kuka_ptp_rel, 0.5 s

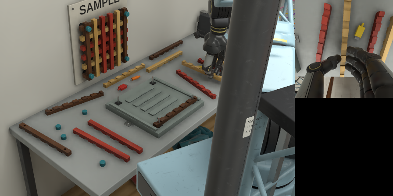R joints 34 50 6 90 -9 38 46, 705 -380 883, 2 -4 -100, 36 -93 4, 11, tips 0 -20 175, 30 16 178, 0 15 178, -30 14 178. Torso joints 559. Camera -377 513 1676, 73 -40 -56, -47 -88 2

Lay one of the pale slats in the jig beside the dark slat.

PTP_REL {A1 1.07, A2 -5.29, A3 4.07, A4 6.94, A5 -3.50, A6 -1.55, A7 -11.20}
GRIP(0.0)
